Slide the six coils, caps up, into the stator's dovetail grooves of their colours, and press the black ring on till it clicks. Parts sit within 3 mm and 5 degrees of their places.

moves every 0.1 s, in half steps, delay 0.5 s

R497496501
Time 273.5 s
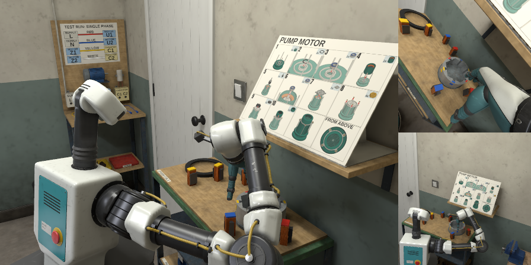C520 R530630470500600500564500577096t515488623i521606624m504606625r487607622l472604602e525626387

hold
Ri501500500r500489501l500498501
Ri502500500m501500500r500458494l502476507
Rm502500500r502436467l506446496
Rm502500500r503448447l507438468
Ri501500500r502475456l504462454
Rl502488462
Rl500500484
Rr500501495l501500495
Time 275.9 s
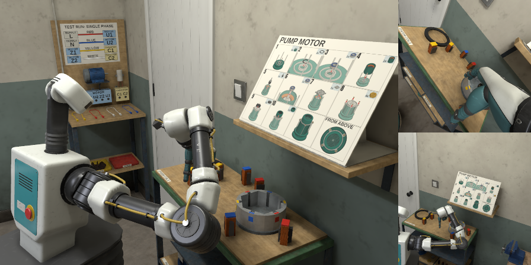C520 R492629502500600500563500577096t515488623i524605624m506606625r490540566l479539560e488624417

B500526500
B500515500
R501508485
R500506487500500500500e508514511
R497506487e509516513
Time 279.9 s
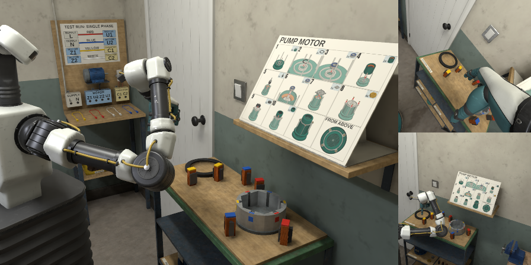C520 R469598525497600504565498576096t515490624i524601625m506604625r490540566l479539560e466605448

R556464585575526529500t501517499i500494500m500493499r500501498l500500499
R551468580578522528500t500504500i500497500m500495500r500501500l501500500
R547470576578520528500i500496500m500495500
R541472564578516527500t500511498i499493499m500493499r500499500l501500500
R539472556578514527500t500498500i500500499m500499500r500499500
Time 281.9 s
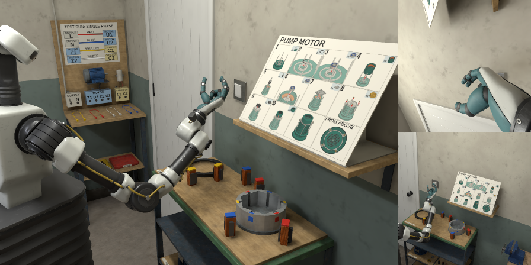C520 R515570573501410543600504504049t515515624i523579626m506579626r490540566l479539559e447649497

R487528486574498527500
R486536484573500528500
R484540483573502528500
R480548481573504528500
R479554480571504527500
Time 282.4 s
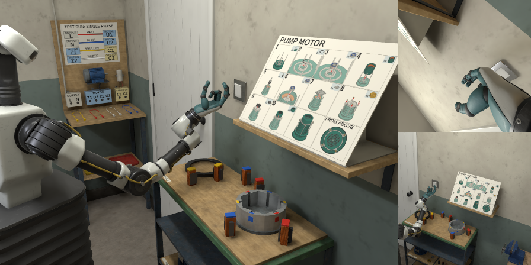C520 R517575571521404482597518514049t515515624i523579626m506579626r490540566l479539559e438645520

R476560481571504527500
R475566483573506528500
R472572485572508530500
R470574489572510530500
R468578493572510530500
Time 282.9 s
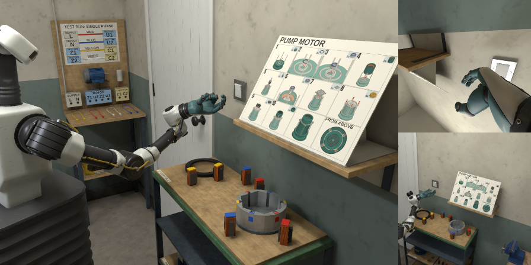C520 R514588565539438432592528527049t515515624i523579626m506579626r490540566l479539559e430637534

R465580498572512530500
R462582503572512530500
R461580507573512528500
R461578511571512527500
R461578514572512526500
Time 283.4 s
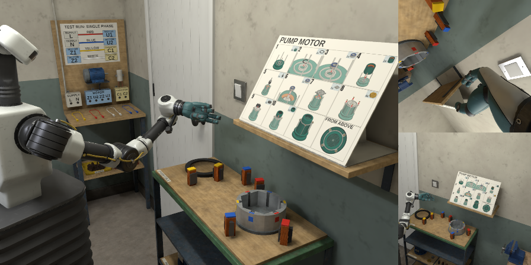C520 R509606562542492410587530538049t515515624i523579626m506579626r490540566l479539559e425634539

R461576516573512524500
R463572515574512522500
R469568513575512516500
R474566507573510510500
R481558502562508502500
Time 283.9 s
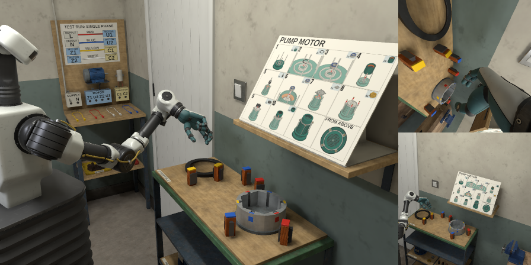C520 R500629564528555421584525547049t515515624i523579626m506579626r490540566l479539559e422635540

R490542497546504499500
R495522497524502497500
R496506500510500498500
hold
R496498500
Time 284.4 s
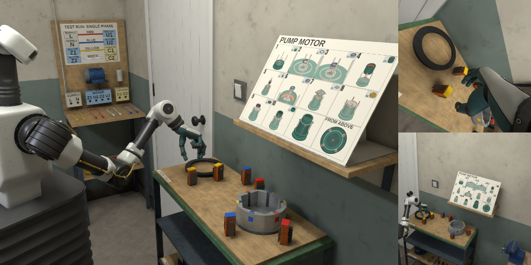C520 R492650569512595471587505550049t515515624i523579626m506579626r490540566l479539559e418650529

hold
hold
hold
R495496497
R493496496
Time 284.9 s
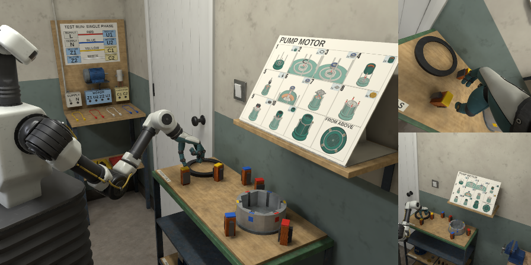C520 R492653569513597482587498549049t515515624i523579626m506579626r490540566l479539559e416654525

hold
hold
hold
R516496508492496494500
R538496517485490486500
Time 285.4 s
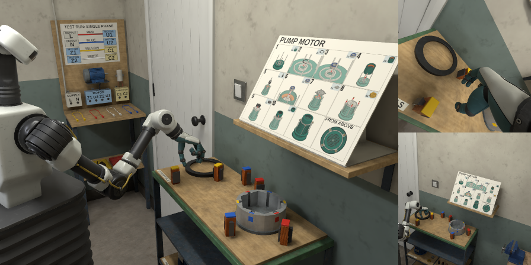C520 R492652569513597481587498549049t515515624i523579626m506579626r490540566l479539559e416654525

R567494527472480475500
R582494533465474468500
R587496536459472466500
R584500534459472466500
R563508526463476472500
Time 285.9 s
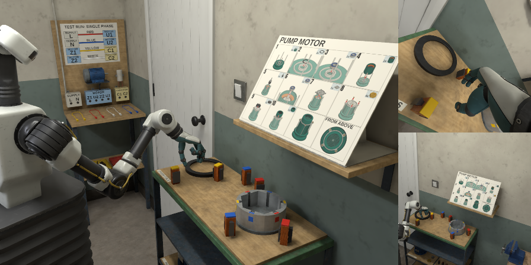C520 R495652570517596477585497552049t515515624i523579626m506579626r490540566l479539559e417653526

R537514515471484478500
R515512506482490486500
hold
hold
hold
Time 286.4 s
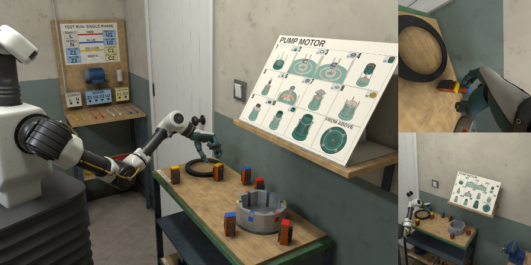C520 R517652577546577456572497570049t515515624i523579626m506579626r490540566l479539559e424646530

R498512499t500505500i500495500m500495500
R498526499503502499500t500506499i500497499m500497499r500501500
R496534498t500505500i500496500m500495500
R496530498t500504500i500495500m500495500
R496522498i500496500
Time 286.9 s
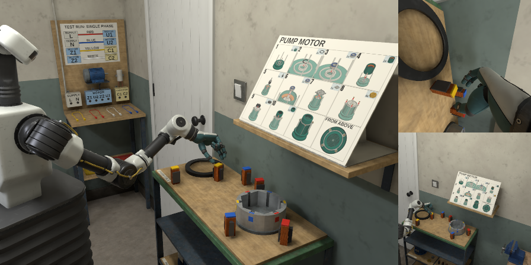C520 R519653578552571452568499573049t515515624i523579626m506579626r490540566l479539559e424646530

R495514497t499503500i500495500m500495500
Rt499503500i500495500m500495500
Rt500504500m500495500
Ri500495500m501500500
Rt500502500i500498500m500498500
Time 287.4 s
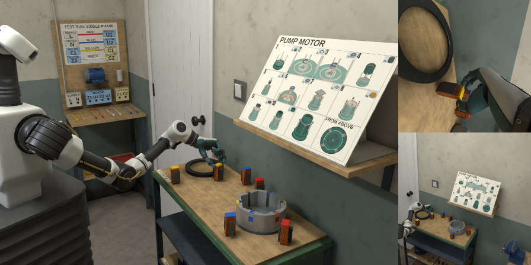C520 R520660578552571452569498572037t516521624i523573625m506573625r490540566l479539559e424647529

Rt501511497i499494498m500494497r500500498l500500499
Rt502520495i499490497m499488496r500500497l500500497
Rt502525492i499487496m499487495
Rr500500497l501500497
Rt502525492i498487496m500487495r500500497l501501497
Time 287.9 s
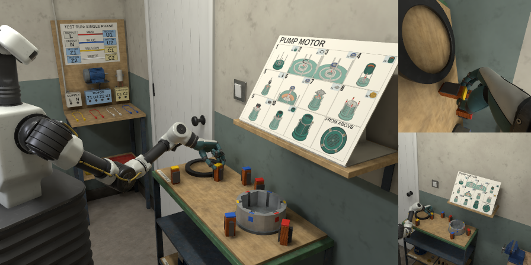C520 R519661578552571452569498572030t515524624i524568626m506569626r490540566l479539559e423648528

hold
Rr500500497l500500498
Rl500500498
R496496500r500501497
hold
Rl500501499
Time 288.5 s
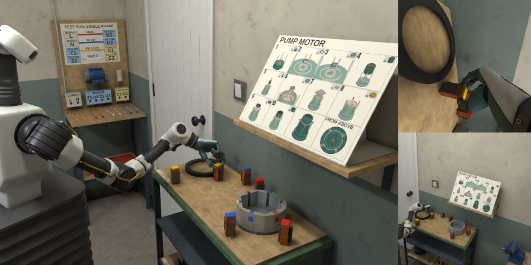C520 R519661578552571452569498572026t515526624i524567625m506567625r490540562l479539555e423648528

R496486494500498500500r499501498
R501472485501492503500
R516456463503486504500
R535446432504480505500r500502499l500501499
R548444406503474504500
R557446388501472503500
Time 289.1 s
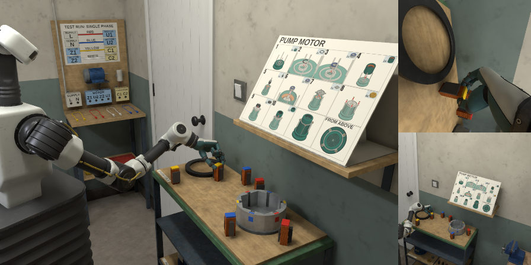C520 R519661579552571452569498572026t515526624i523567625m506567625r490541557l479540552e423648528

R562450383499472502500
R562454383497472501500
R562458383496472500500
R562460379496472500500
R563466377496472500500
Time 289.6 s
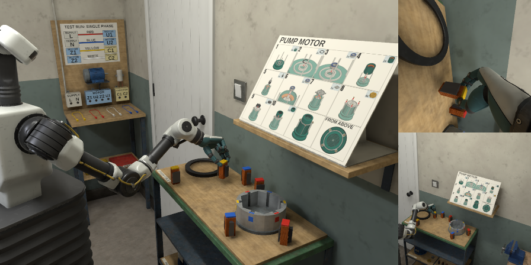C520 R526653568555573461559499581026t516526624i523567625m506567625r490543556l478541551e430651520

R566472376496472500500
R566482376497472501500
R562488379500474500500
R552494385503474499500
R544500392504476497500
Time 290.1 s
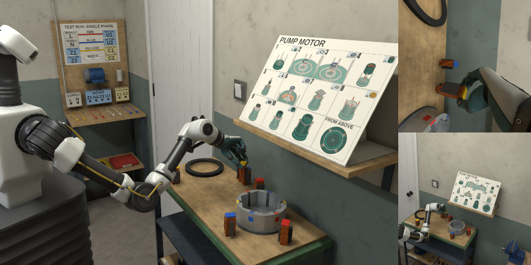C520 R542643540563573473538502593026t516526624i523567625m506567625r490543556l478542551e450648489

R529506416506480496500
R514512446506486496500
R499512475505492498500
R493506487
hold
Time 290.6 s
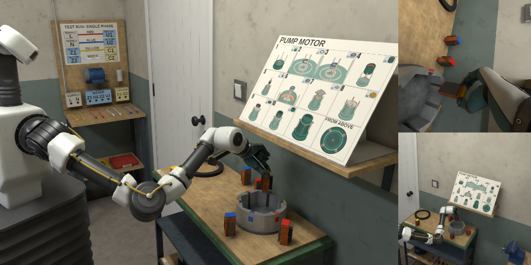C520 R560640511568573489513503599026t516525624i523567625m506567625r490543556l478542551e460626448

hold
R492500494499500497500t500525492m499488496
R492504494498498495500
R492508494
R490508493
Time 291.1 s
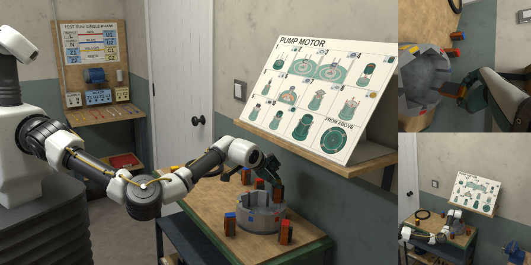C520 R564643503569572498503500600026t516525624i523567625m506567625r490543556l478542551e459621442

R490506493
R490504493
R491502491
R491502491
hold
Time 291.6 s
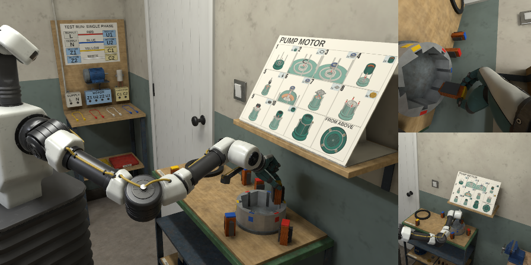C520 R564645503570571498502501600026t515526624i523567625m506567625r490543556l478542551e459621442

R490496493
hold
hold
hold
R491508491
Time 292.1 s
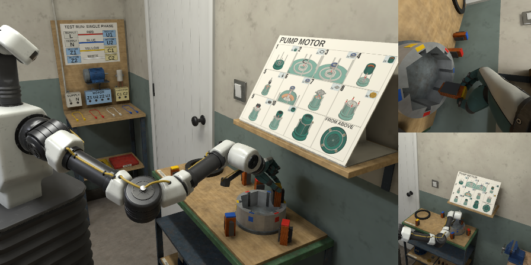C520 R564647503570571498502501600026t515526624i523567625m506567625r490543556l478542551e459622442

R491524491
R490538493
R492540494
R493534492
R492526494
R492514494
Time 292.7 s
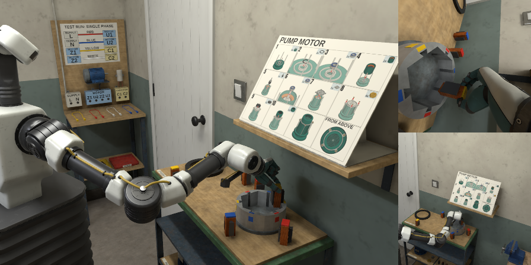C520 R564648503570571498502501600026t515526624i523567625m506567625r490543556l478542551e459622442

R492510494t500519495i499490498m500491497
R493504492t500506499i500497499m500497499
Rt500499500i500501500m500501500
Rt500497500i500503500m500503500
Rt500496500i500505500m500505500
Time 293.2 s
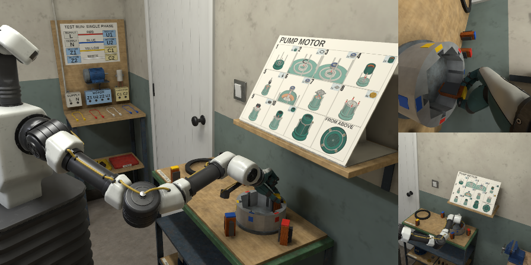C520 R564657503570571498502501600026t515526624i523567625m506567625r490543556l478542551e457627443

Rt500495500i500506500m500506500r500498504l500499504
R492498494t500497500i500504500m500504500r500499503l500499503
Rr500498507l501498506
Rr500499504l500500503
Rr500500504l500500503
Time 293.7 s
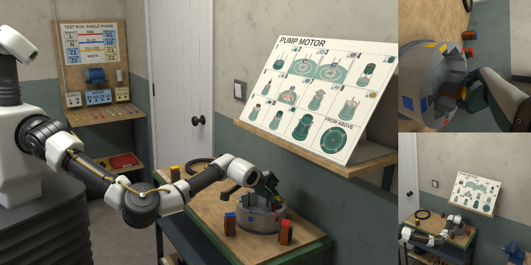C520 R564659503570571498502501600033t515522624i524570625m506570626r490543556l478542551e457628444

R494498495r500500502l500500502
Rr500500502
Rt500501500r500500502
Rr500500502l501500501
Rr500499501
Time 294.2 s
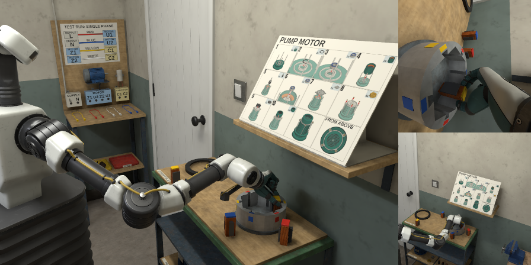C520 R564659503570571498502501600040t515519624i524574625m506574626r490541563l478540557e457628444

Rr500499501
R492486494t500495500i500505500m500505500l500499501
R492466494
R482454504498508504500
R464454522497518510500
R440464548499528515500
R418474568502534519500
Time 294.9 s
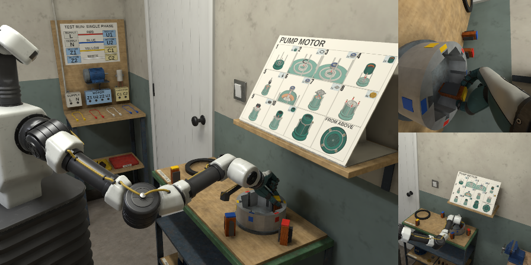C520 R564659503570571498502501600039t515520624i524574625m506574626r490540566l479540559e457628444

R400482581504538518500
R387488586506542514500
R379492582507546513500
R379494575508548511500
R376494571509548509500
